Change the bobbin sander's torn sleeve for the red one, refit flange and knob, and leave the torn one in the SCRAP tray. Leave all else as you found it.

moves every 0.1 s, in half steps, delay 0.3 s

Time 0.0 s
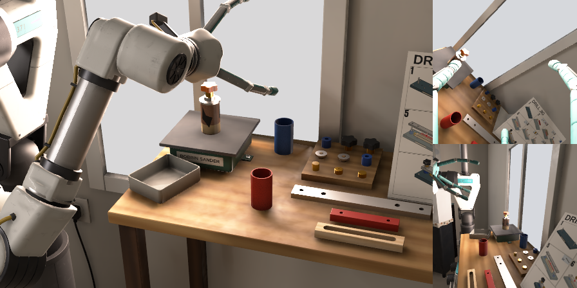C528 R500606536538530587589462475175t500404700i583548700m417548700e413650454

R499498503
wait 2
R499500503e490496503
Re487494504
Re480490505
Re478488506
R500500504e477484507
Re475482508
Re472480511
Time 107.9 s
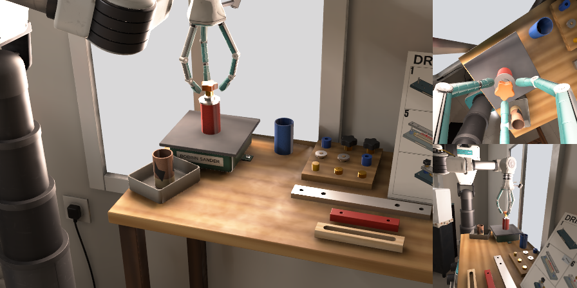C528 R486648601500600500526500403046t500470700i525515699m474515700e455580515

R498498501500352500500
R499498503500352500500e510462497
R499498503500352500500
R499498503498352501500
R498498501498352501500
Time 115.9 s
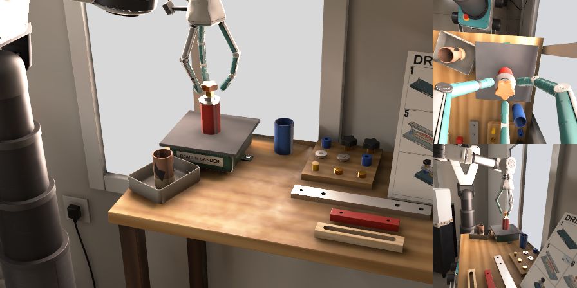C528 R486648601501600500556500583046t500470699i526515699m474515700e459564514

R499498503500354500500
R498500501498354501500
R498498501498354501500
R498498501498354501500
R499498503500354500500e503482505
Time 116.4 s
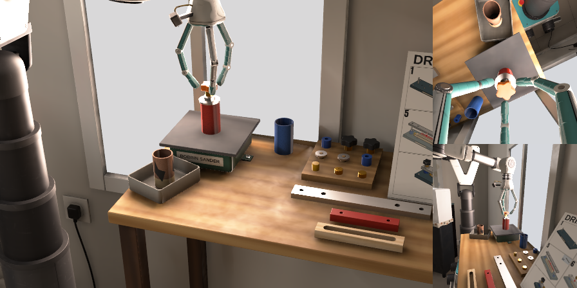C528 R486648601501600500458500591046t500470699i526515699m474515700e460560514

R499498503500354500500
R498498501500356500500
R498500501500356500500
R498500501500354500500t500503500i497499500m503498500
R499498503500354500500t500505500i496498500m504497500e502484504
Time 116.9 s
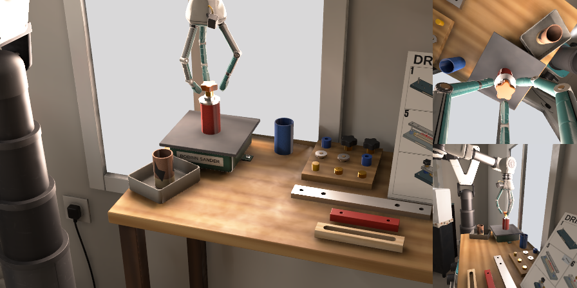C528 R486648601500600500401500511046t500470699i526515699m474515700e460556514

R499498503500360500500t500505500i496498500m504498500
R499498503500382500500t500505500i496497500m505498500
R498498501500412500500t500505500i496497500m505498500
R498498501500448500500t500499500i496498500m504497500
Rt500499500i496498500m500500499
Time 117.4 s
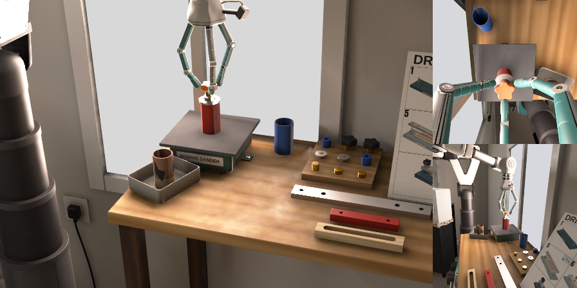C528 R486648601500600500437500422037t500476699i522513699m479512700e460554515

Rt500503499i498499499m504500499
Rt500510498i491494497m512495497
Rt500514496i486491495m518492495
Rt500513496i485491495m518492494
Rt500514495i482490493m520491493
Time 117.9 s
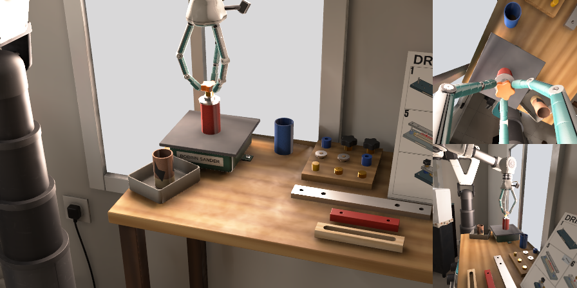C528 R486648601500600500464500407031t500477699i518511699m480510700e460554515

R498498501499502498500t500516495i480488492m521490492
R498498501499520498500i479488492m522490492
R498498501499544498500
R500498500500576500500
R499498498500606500500e500506500
R499498498500628500500t500511497i486492495m516493495
R497498499500640500500i485492495
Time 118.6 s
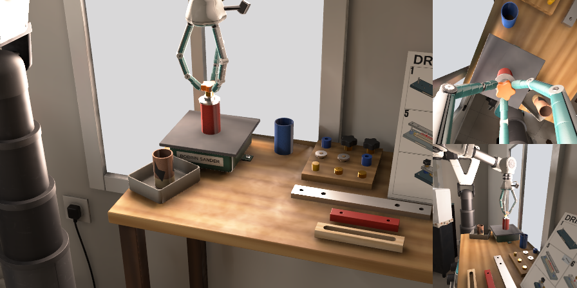C528 R486648601500600500451500413029t500479699i518511699m481509699e460554515

R497498499500644500500t500512497i483491494m518492494e499512498
R497498499500646500500t500514496i481490493m520490493
R498498501500646500500t500516495i478489492m522489492
R498498501500646500500
R498498501499646498500t500513496i481491493m519491493e498512496
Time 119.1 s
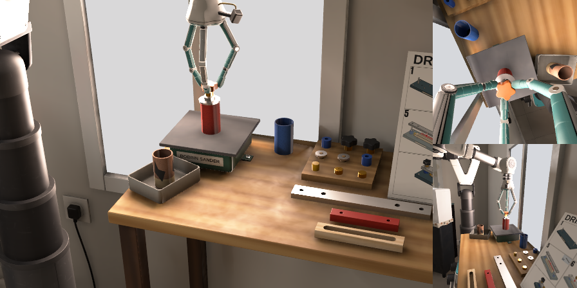C528 R486648601500600500401500484029t500479699i518510699m481510699e460556515

R496498502499646498500t500510498i486493496m516493495
R496498502499646498500
R496498502502644499500i484492495
R496498502502644499500t500511497i483493495m515492495e497516495
R496498502502646499500
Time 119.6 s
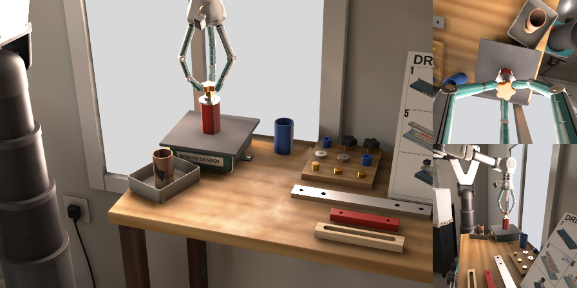C528 R486648601501600500435501576029t500479699i518510699m482510699e460559514

R496500502500646500500
R497500504500646500500
R499500503500646500500
R499498503500646500500t500512497i482493494m517491494
R499498503500644500500t500514496i480492493m519490493e496524500
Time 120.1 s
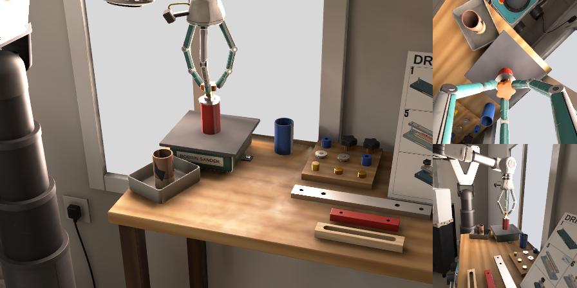C528 R486648601501600500530500595029t500479699i518511699m481510699e459564514

R499498503500644500500t500512497i482493494m517492494
R499500503499644498500t500510497i484493495m516492495
R499500503499646498500
R501500502499646498500e493528499
R501500502499646498500
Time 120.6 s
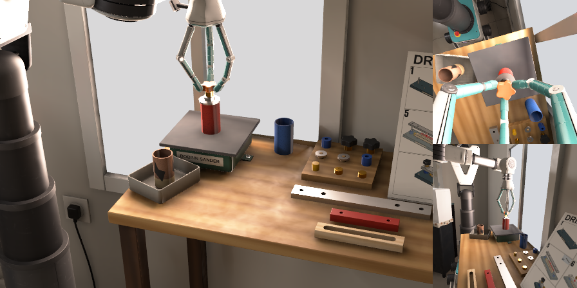C528 R485648601500600500597500524029t500479699i518511699m481510699e458569514

R501498502499646498500m516493494
R501500502500646500500t501513497i481493494m518492494
R501498502502632499500t501514496i479491493m520491493e491532500
R500500500502610499500t501510497i484494495m515493495
R500498500499578498500t500505499i493497498m507497498
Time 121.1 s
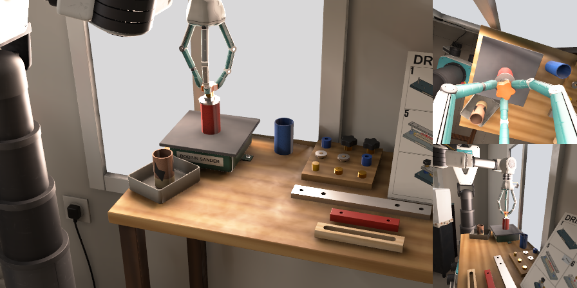C528 R485648601500600499571500430029t500479699i518511699m481509699e456576514

R500498500499546498500t500499500i500499500m500501500
Rt500499500i501500500m499501500
R500500500500508500500t500499500i501501500m499501500
Rt500499500i502502500m499501500
Rt500497500i503502500m498501500
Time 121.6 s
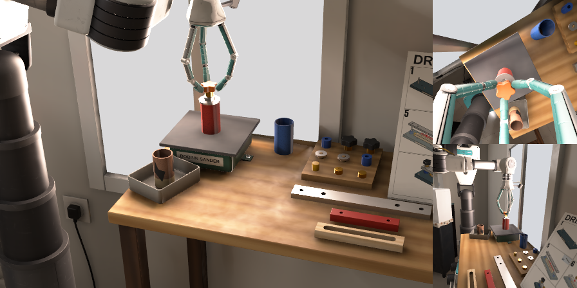C528 R486648601500600500516500401032t500477699i519511699m480510700e455580514

Rt500493500i506503500m495504500
hold
R497498504t500498500i503502500
R497498504500492500500
R497498504500460500500
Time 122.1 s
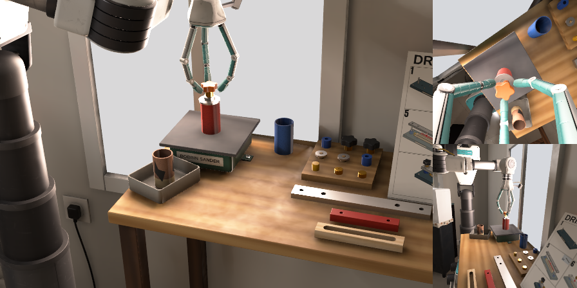C528 R486649601500600500514500401043t500471700i524514700m476513700e455580514

R498498501498424501500
R498498501498390501500e510466497
R498498501500370500500
R498498501500358500500
R496498502500354500500
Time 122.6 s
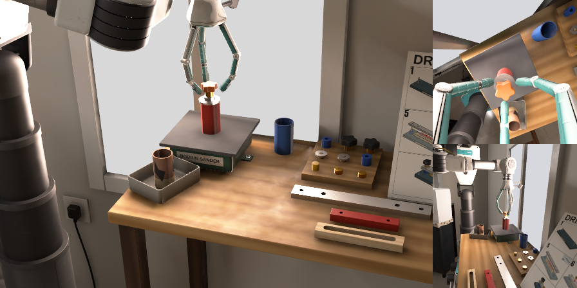C528 R486648601500600500538500408046t500470700i526515700m474515700e456577514

R499498503500352500500e508464498
R499498503500352500500
R499498503498352501500
R498498501498352501500
R498498501498352501500
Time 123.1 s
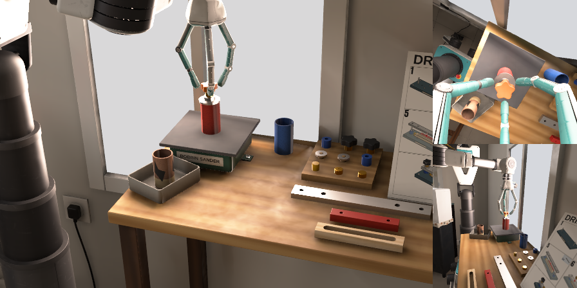C528 R486649601500600500598500481046t500470700i526515700m474515700e458570514

R498498501500352500500e505470497
R498498501500350500500
R498498501500350500500
R498500501498352501500
R499498503498352501500
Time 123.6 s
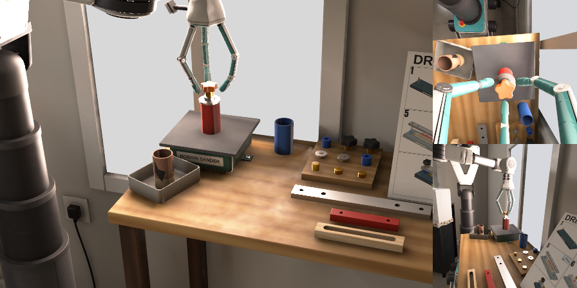C528 R486648601501600500566500575046t500470700i526515700m474515700e459564514

R499500503498352501500e503474501
R499498503498352501500
R498498501500352500500
R498498501500352500500
R498500501500350500500
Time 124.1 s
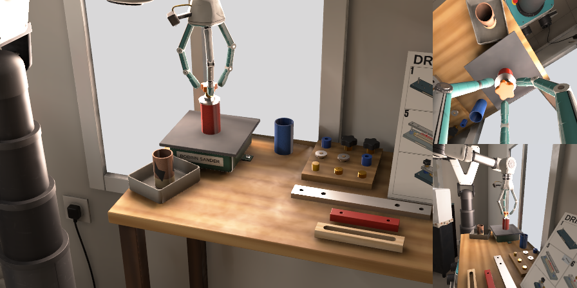C528 R486649601501600500468500595046t500470700i526515700m474515700e460560514

R498498501498350501500
R498498501498350501500e502482504
R499498503498352501500t500503500i497498500m503498500
R499498503500352500500t500505500i496497500m505498500
R499498503500358500500t500505500i496497500m505498500
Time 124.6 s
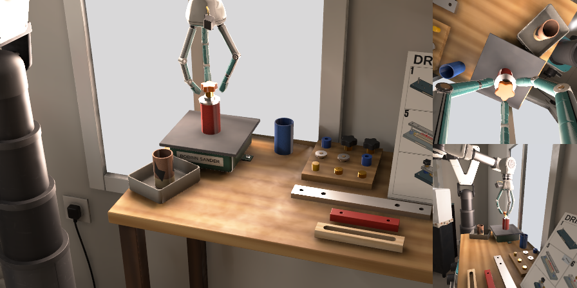C528 R486648601500600500402500520046t500470700i526515700m474515700e460557514

R498498501500376500500t500505500i496498500m505498500
R498498501500404500500t500505500i495498500m504497500e501490502
R498498501500442500500t500505500i496498500m501500500
R498498501500480500500t500501500i499499500m502500500
R498500501500520500500t500513496i485489494m518491494
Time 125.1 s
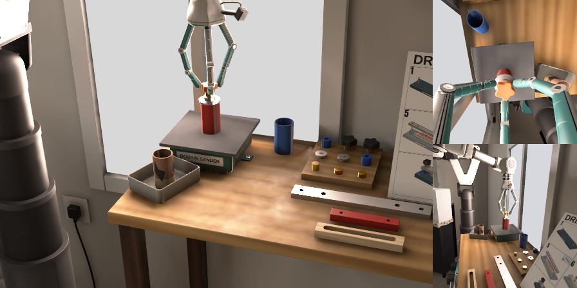C528 R486648601500600500429500430034t500477700i520511699m478512700e460554515

R498500501500556500500t500522491i474482488m530483487
R499500503500592500500t500524491i472482488m530483487
R498498501500620500500t500523492i472483488m528482488e500510500
R500498500500636500500m527481488
R498498501499642498500m526480488
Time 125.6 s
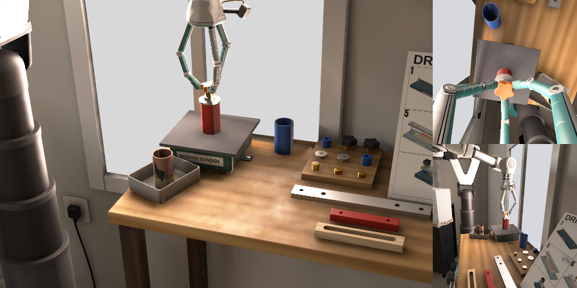C528 R486649601500600500428500430028t500480699i518510699m482512699e460555515

R498498501499644498500t500522492
R498498501499644498500e498512496
R500498500502644499500
R500498500502644499500
R500498500500644500500e497514495
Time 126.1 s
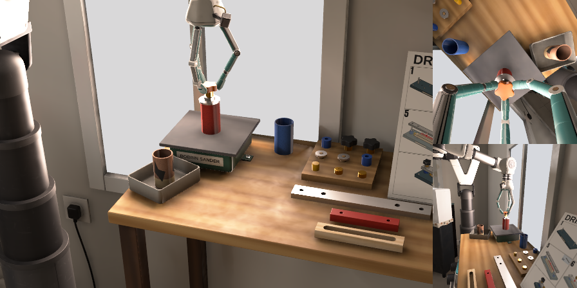C528 R486649601500600500402500518028t500480698i517511699m482511699e460557515

R498498501500644500500t500523492i471481487m528479487
R498498501500644500500t500527490i467479484m532476484
R498498501499646498500t500530488i464477481m536474481
R498498501499646498500t500522493i473482488m526480488e497518499
R498498501500644500500m526479488
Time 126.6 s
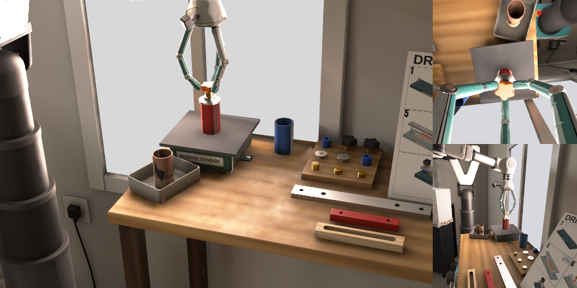C528 R486649601500600500462500593028t500480698i517511699m482511699e459561514

R498498501500644500500
R498498501500644500500m526479488
R498498501499644498500e496522500
R498498501499644498500t500522492i474482488
R498498501500644500500
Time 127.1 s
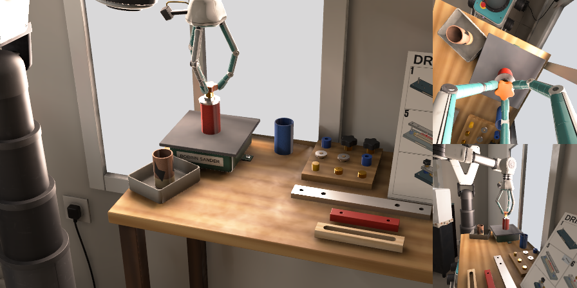C528 R486649601500600500559500581028t500480699i517511699m482511699e459565514

R498498501502642499500
R498498501502630499500e495524498
R496498502499614498500
R496498502500598500500m524479488
R496498502500584500500t500525491i471482487m526477487
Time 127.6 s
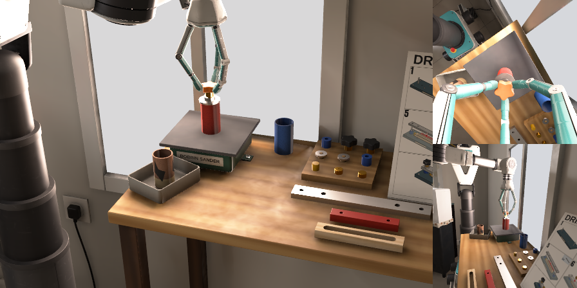C528 R486649601500600500600500494028t500479699i517510699m482511699e458571514

R496498502500570500500t500528490i467480484m530475484
R497498504500558500500t500531488i463478481m533472482
R497498504500544500500t500532487i460478480m534470481
R499498503500534500500m533469481
Ri460479480m532469481
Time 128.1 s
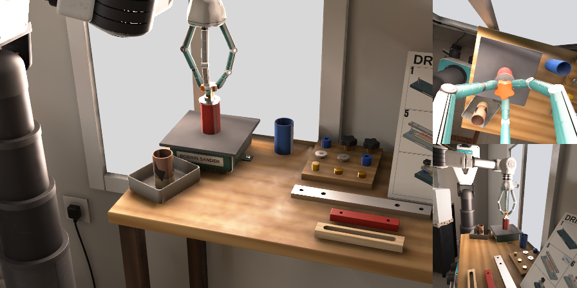C528 R486649600500600500577500436028t500479699i518509699m483512699e457574514

hold
hold
Ri460480480m531468481
hold
Rt500531489i461481482m532471482
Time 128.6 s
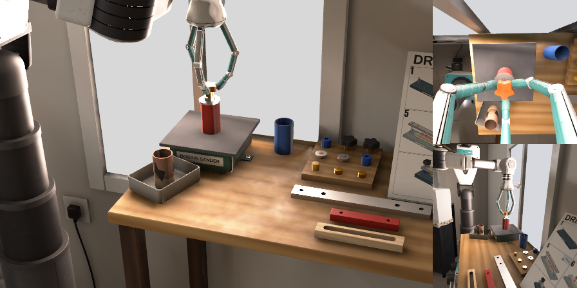C528 R486649600500600500564500423028t500479698i518508699m484512699e456576514

Rt500515495i481491493m515485493
Rt500499500i500499500m500500501
Ri501500500m499500500
Rt500499500i501501500m499500500
Rt500499500i501501500m498500499
Rt500497500i502501500m498501500
R497498504t500493500i505504500m493502500
hold
Rt500497500i503503500m495501500
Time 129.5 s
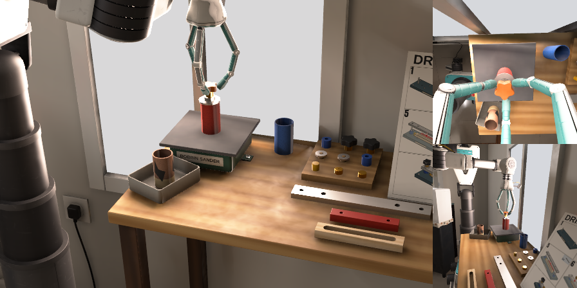C528 R486649601500600500564500423035t500476699i521510699m481514699e456576514

Rt500499501i501502500m498500500
R499494503t500494501i506504500m494503500
R499488503t500489500i510507500m490505500
R499480503499500498500t500486500i513508500m487507500
R498472501501500497500t500490500
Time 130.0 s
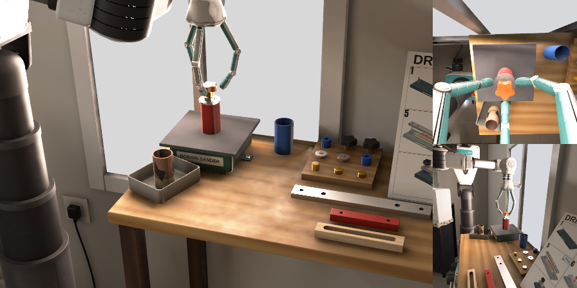C528 R486649601500600500564500423050t500468700i527515699m473516699e456576514

R497462499505500491500e503482483
R495454498507500483500e500478469
R496442495510500475500
R496434491514500469500
R501426484517500463500
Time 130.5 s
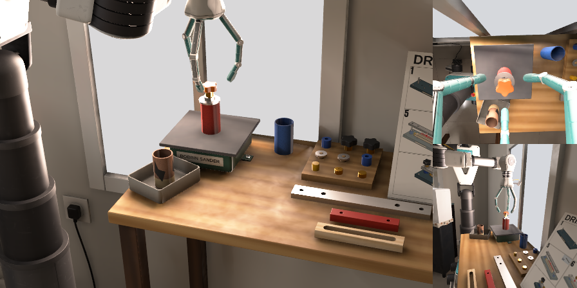C528 R486643601504600501563499423079t500454700i540523699m460523699e457573512

R507424472517500458500
R516426463518500455500
R519430457520500455500
R522438454520500455500
R520444455520500455500e458506409
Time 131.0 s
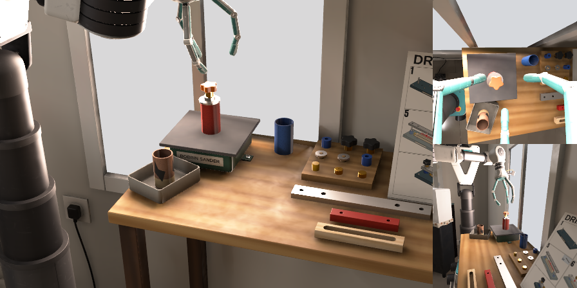C528 R489628597529595513562491422079t500454700i540523699m460523699e454569498

R520454459519500457500e456514419
R516464465518500460500
R513474476516500463500
R507482483514500469500
R503488492508500476500
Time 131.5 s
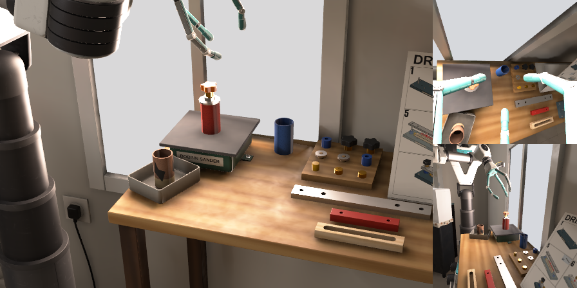C528 R495616589556579525558484420079t500454700i540523699m460523699e446571481

hold
hold
hold
R499500503
hold
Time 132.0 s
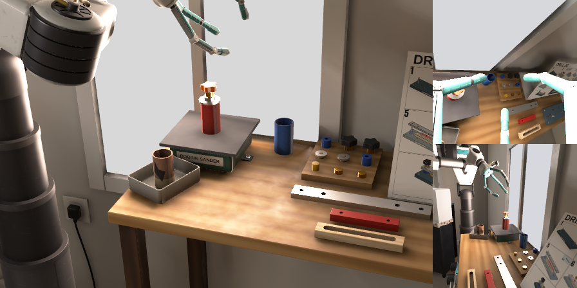C528 R497613587568567530555480419079t500454700i540523699m460523699e441577476

hold
hold
hold
hold
hold
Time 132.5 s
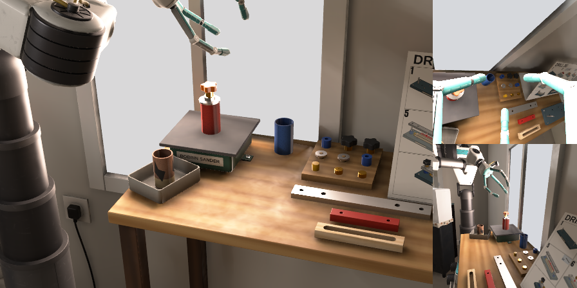C528 R497613586568567530555480419079t500454700i540523699m460523699e441577475

hold
hold
hold
hold
hold
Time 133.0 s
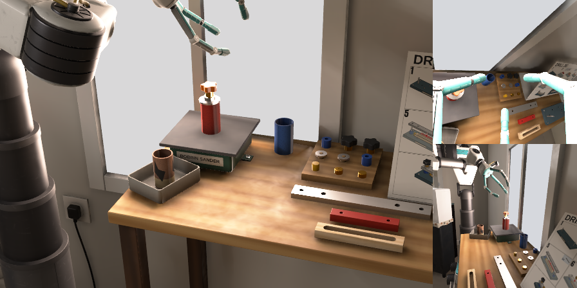C528 R497613586568567530555480419079t500454700i540523699m460523699e441577475

done
